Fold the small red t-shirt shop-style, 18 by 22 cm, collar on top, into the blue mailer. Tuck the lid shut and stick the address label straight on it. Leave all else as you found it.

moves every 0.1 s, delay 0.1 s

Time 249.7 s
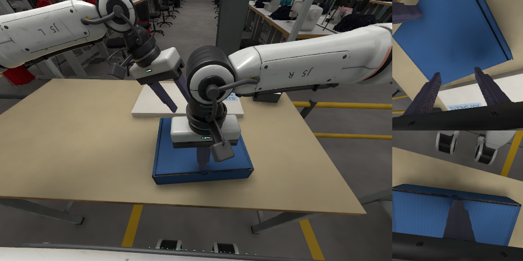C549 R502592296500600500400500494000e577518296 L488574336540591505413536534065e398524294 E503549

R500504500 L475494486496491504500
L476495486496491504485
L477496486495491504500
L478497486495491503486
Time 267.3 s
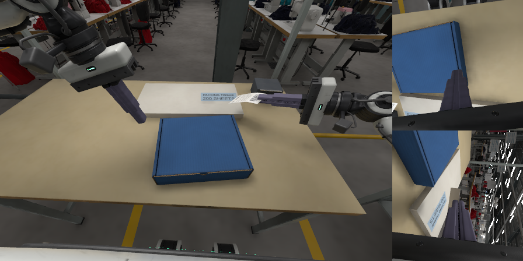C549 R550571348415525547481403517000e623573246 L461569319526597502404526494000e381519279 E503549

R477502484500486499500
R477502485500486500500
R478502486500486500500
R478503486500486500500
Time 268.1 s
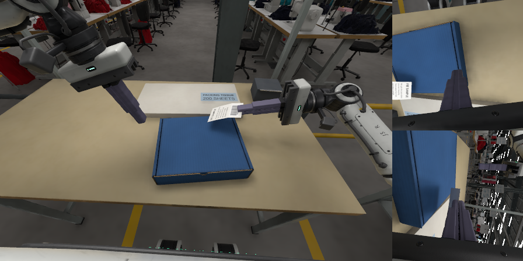C549 R530574335403525507475403508000e613577260 L461569319526597502404526494000e381519279 E503549

R480504489500488500500
R482504489500489500500
R482504489500489500500
R483503490500489500500
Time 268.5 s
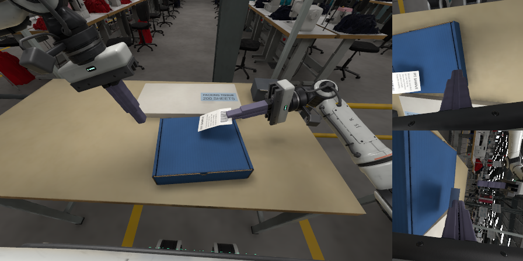C549 R521575330404525489475403503000e606578267 L461569319526597502404526494000e381519279 E503549

R484504490500490499500
R485503491500491500500
R485503492500494500500
R486504493500497500500
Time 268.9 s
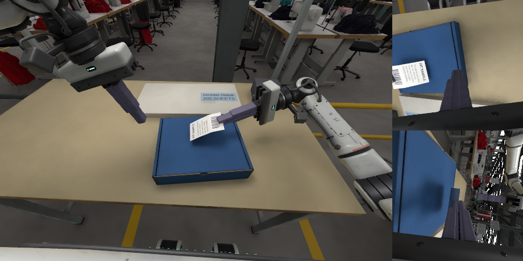C549 R514577325407525474474403499000e600578274 L461569319526597502404526494000e381519279 E503549

R488504493
R490503494
R494501496
hold
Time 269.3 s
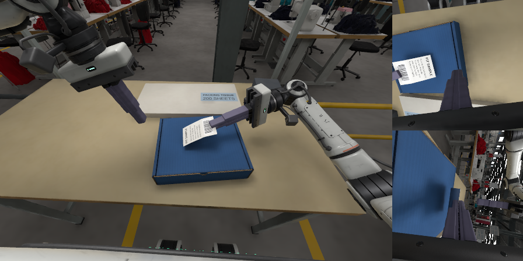C549 R509578322407525472474403498000e598580274 L461569319526597502404526494000e381519279 E503549

hold
hold
R501503501 L505501500
R502506501500501500500 L510503500
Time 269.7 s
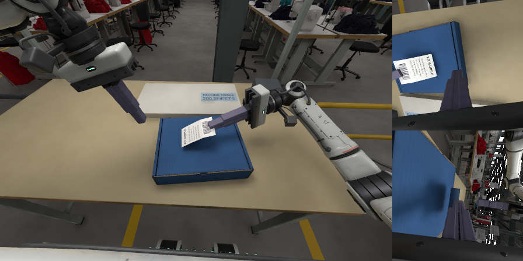C549 R508578322407525472474403498000e598580274 L461569319526596502404526494000e381519279 E503549

R502507500 L513504501
R502506500500501500500 L514504501500499501500
R502506501 L516505501
R502507501 L518506501
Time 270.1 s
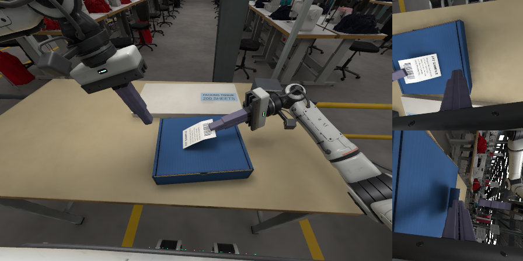C549 R509581322407525473474403499000e598581272 L466571319526597502404526494000e384519282 E503549

R502507500 L518507501
R502507499 L518508501
R503507500 L519508501
R503507501 L520509501
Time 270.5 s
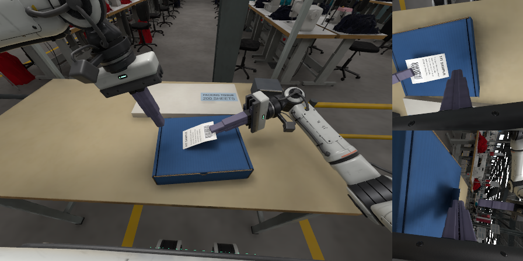C549 R510584322407525473475403499000e598582271 L474574320525597502403525494000e390519287 E503549

R503506501 L519511501500499499500e513499509
R502506500 L518512501
R502506500 L517512501
R501505500 L517513500
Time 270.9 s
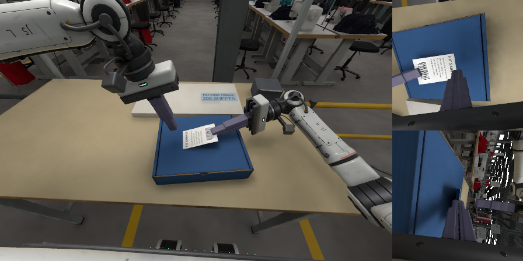C549 R511587322407525473475403499000e598583271 L482578320526597502404526493000e395519291 E503549

R501504500 L515513501
R501503500 L512514501
R500502500 L510514500
R500501500 L509513501
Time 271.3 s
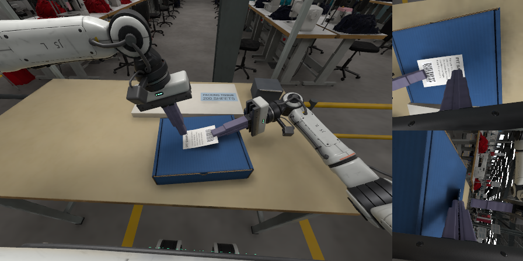C549 R511589323407525473475403498000e598583270 L489584321526597502404526493000e401521295 E503549

L507511501
L505510500
L503506500
hold
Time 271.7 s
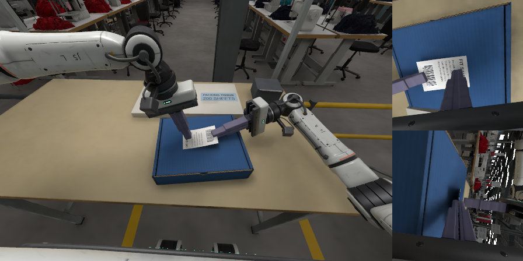C549 R511589322407525473474403498000e598583270 L492589321526597502404526493000e403523297 E503549

hold
hold
L500502500
L500504501
L499506501
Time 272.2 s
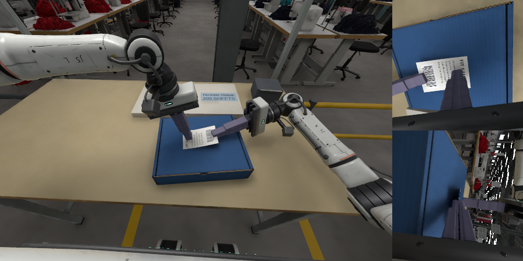C549 R511589323407525473474403499000e598583270 L492590321526597502404526493000e403523297 E503549

L500505500
L500504500
L500504500
L500503500
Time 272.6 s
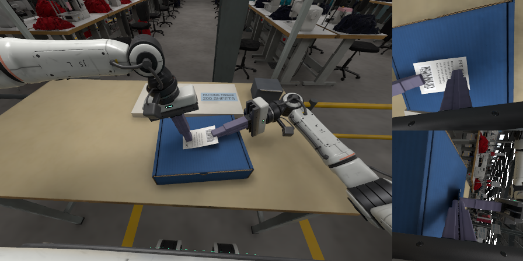C549 R511589323407525473474403499000e598583270 L492592321526597502404526493000e403524297 E503549

hold
L500501500
hold
hold
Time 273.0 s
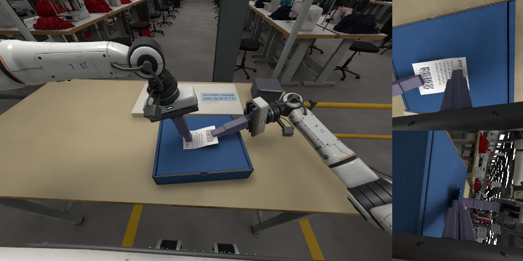C549 R511589323407525473474403498000e598583270 L492593321526597502404526493000e403525297 E503549

R500500500500500500510
R500499500500500500514
hold
R501499500
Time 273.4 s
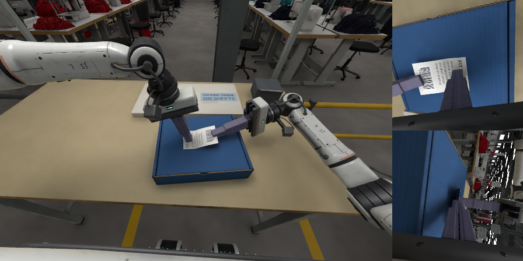C549 R511589322407525473474403498000e598583270 L492593321526597502404526493000e403525297 E503549

R501499500
R501499500
R502499500
R504499500
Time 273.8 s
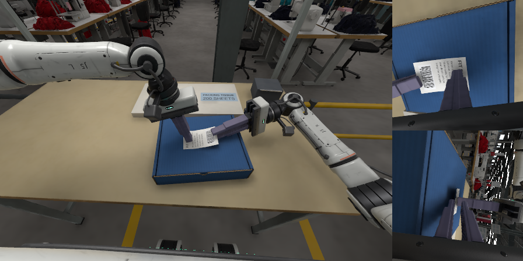C549 R512588322407525473474403498014e598583270 L492593321526597502404526493000e403525297 E503549

R506499501
R507500501
R507500501
R508500500
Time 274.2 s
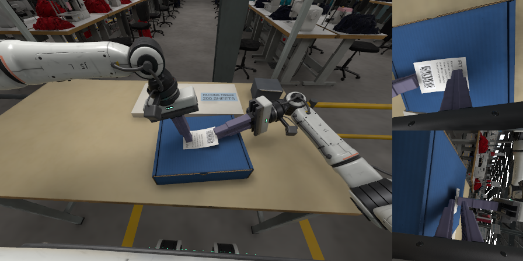C549 R514588323407525473474403498014e599582270 L492593321526597502404526493000e403525297 E503549

R508499500
R508499501
R508500501
R507500501
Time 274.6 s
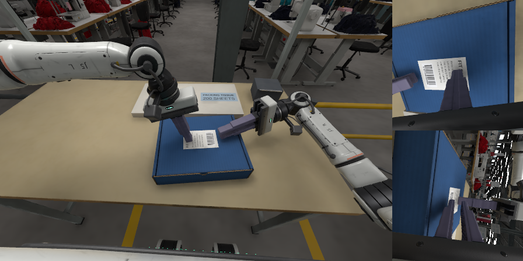C549 R517588323407525473474403498014e601582270 L492593321526597502404526493000e403525297 E503549

R506500501
R505499500
hold
hold
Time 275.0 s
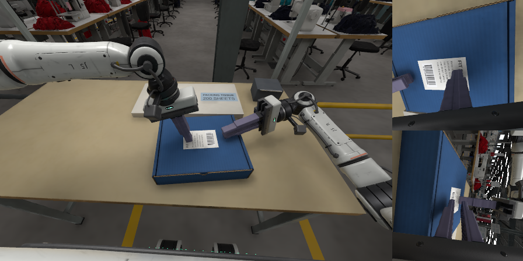C549 R520588323407525473474403498014e602581269 L492593321526597502404526493000e403525297 E503549

hold
L499501500
L499502500
L500502500
L502502500
L504502500
L506502500
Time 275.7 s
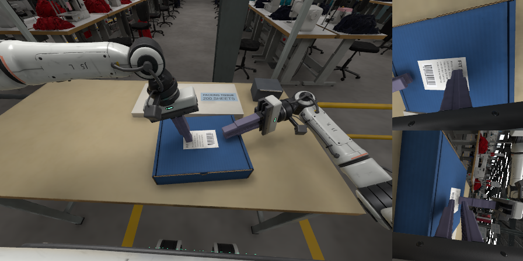C549 R520588323407525473474403498014e602581269 L493593321526597502404526493000e403525297 E503549

L507502500
L508502501
L508502501
L508502501
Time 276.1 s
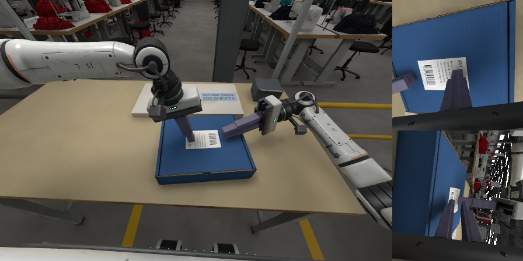C549 R520588323407525473474403498014e602581269 L495593321526597502404526493000e406525298 E503549

L508502500
L507502500
L505502500
hold
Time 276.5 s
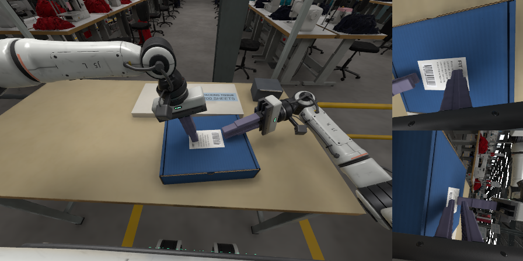C549 R520588323407525473474403498014e602581269 L498593322526597502404526493000e408525299 E503549

hold
R503498501 L501498500
R507495501 L501495499500500501500e503493500
R509494501 L498495495499500507500e512486502
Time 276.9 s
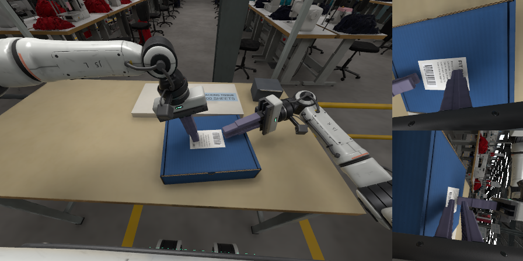C549 R521587323407525473474403498014e602581269 L498593321525597502404526493000e409525299 E503549

R510494501 L495497489499500513500
R512494502500502499500 L495500486499500517500
R513493502500503498500e512493494 L495503486499500516500
R513494501500504498500e513493492 L497504492499500510500
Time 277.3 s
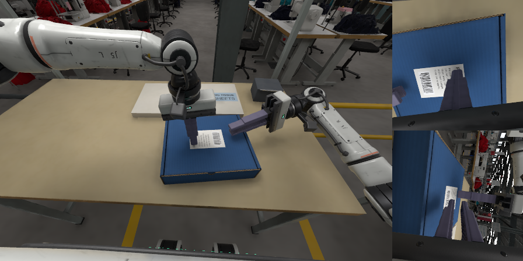C549 R526584324407526475473404499014e604579269 L496592316506600500400506493000e417518301 E503549

R514494502500506498500 L499505497
R514493502500506498500 L500505500
R515493502501506497503 L500504500
R517494503501507497500
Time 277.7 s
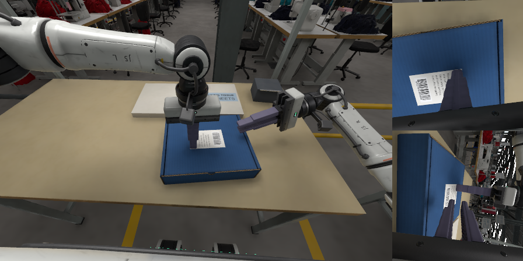C549 R532581325406529483470405501014e610577265 L496594315500600500400500492000e422517302 E503549

R518494503500507497510
R517493503500507498500 L500498500
R517493502500507497506 L500495504
R518494502500507497500 L499495524
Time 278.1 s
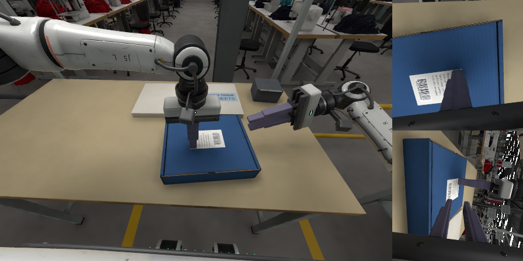C549 R540578326406534493466406504030e616574259 L496593315500600500400500492000e422517302 E503549

R519494503501506497506 L497498540
R519494504501507497500 L497503530
R518494503500507497506 L499505511
R518494502500507497500 L500504501
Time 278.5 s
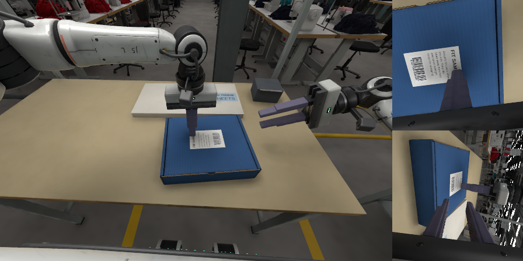C549 R548575327408538504462408507042e621570253 L495593327500600499400500492000e424519303 E503549

R518494503501507497506 L500503500
R518495502501507497500 L500502500
R518495503500507497506
R517495503500506497500 L500498499
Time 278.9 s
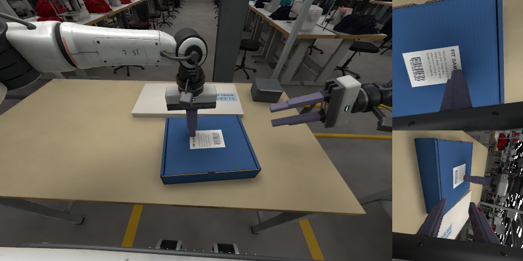C549 R556573328411543514459410511054e626566248 L495594327500600500400500493000e424520303 E503549

R516495503500506498505 L502495498
R516495502500506498500 L510495490
R515495502500506497504 L517498483
R514495502501506497500 L513502488
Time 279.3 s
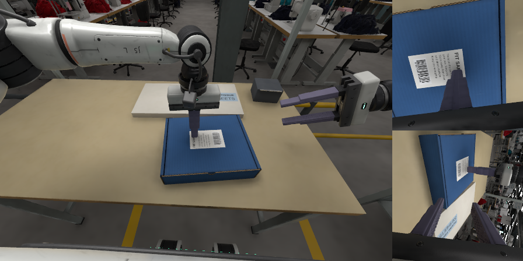C549 R563571329414546522456411515063e629562243 L498592324500600500400500493000e425519303 E503549

R514496502501505498504 L505505496
R512497502500505498500 L500505500
R511497503500505498503 L500504500
R511497502500504498500
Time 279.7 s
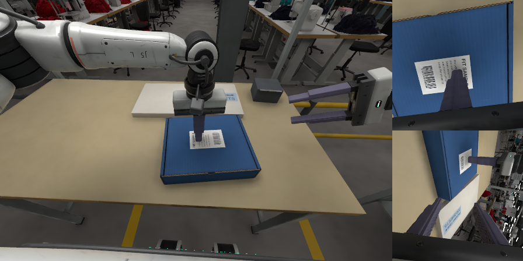C549 R569569330418549530454413518070e631558239 L500594322500600500400500492000e428519303 E503549

R509498501500503499500 L500501500
R505499501 L500498500
L501495498
L509495490
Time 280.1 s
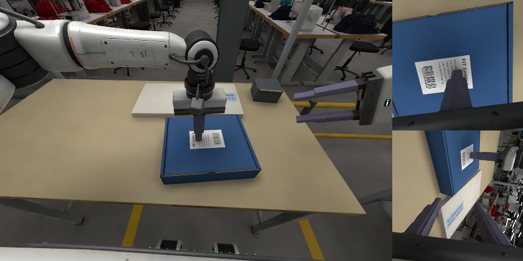C549 R572568331420550533454413519070e632555237 L500593322500600500400500492000e428519303 E503549

R500500500 L517498481
L513502485
L505505495
L500505500
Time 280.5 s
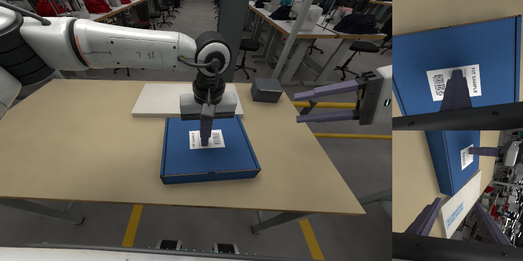C549 R572568331420550533454413519070e632556237 L505593317500600500400500492000e431518304 E503549

L500504501
L500502500
hold
hold
L500498500
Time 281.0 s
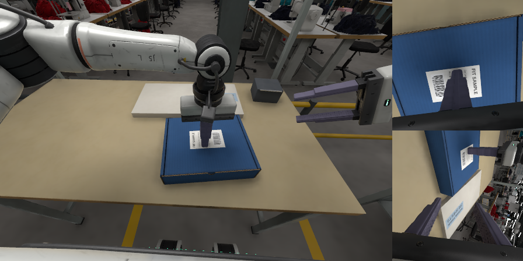C549 R572568331420550533454413519070e632556237 L505594317500600500400500492000e431519304 E503549

L501495504
L507495521
L512498536
L509502527e516502501
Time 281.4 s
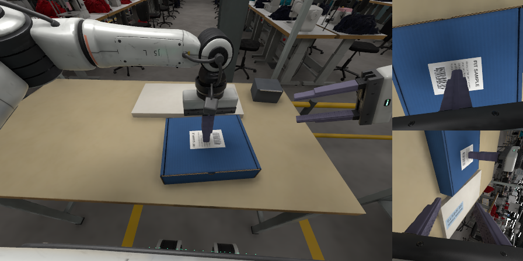C549 R572568331420550533454413519070e632556237 L507592323500600500400500492000e433519304 E503549

L504505510
L501505501
L499504500
hold
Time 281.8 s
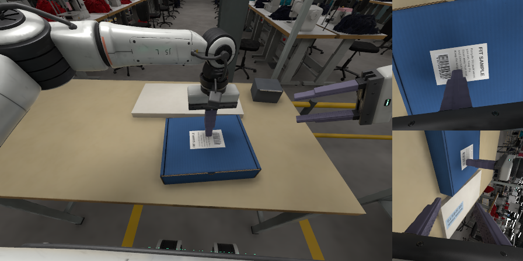C549 R572568331420550533454413519070e632556237 L509594328500600500400500493000e438520304 E503549

hold
L499498500
L501495498
L510495489
L517498481
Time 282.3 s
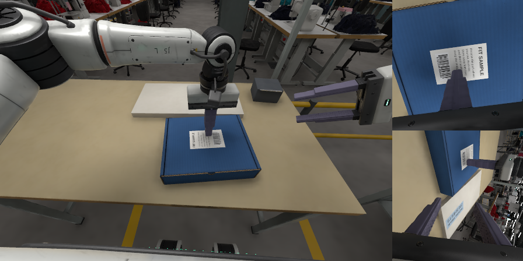C549 R572568331420550533454413519070e632556237 L509593327500600500400500492000e437519304 E503549

L512502485
L504505495
L500505500
L500504500
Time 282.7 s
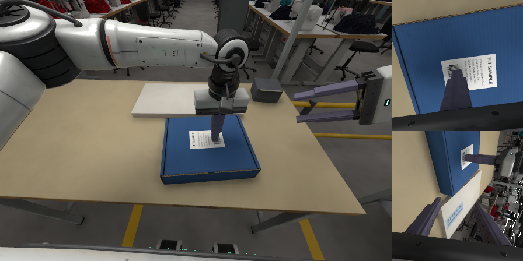C549 R572568331420550533454413519070e632556237 L513593322500600500400500492000e441519304 E503549

hold
L500501500
L500498500
L502495502
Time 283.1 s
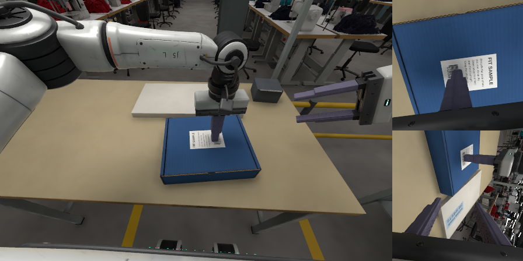C549 R572568331420550533454413519070e632556237 L513594322500600500400500492000e441519304 E503549

L508495513
L514498523
L511502518
L504505507
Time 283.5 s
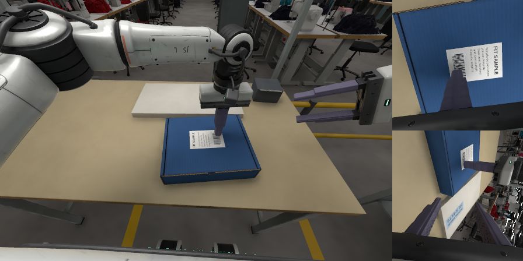C549 R572568331420550533454413519070e632556237 L517593328500600499400500492000e445520304 E503549

L500505501
L500504500
hold
L500501500
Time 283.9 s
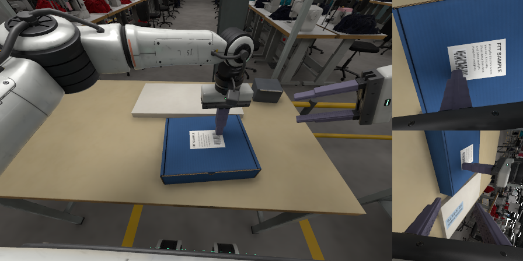C549 R572568331420550533454413519070e632556237 L518594329500600500400500492000e447521304 E503549

L500498500
L500495496
L502495477
L503498460
L502502470
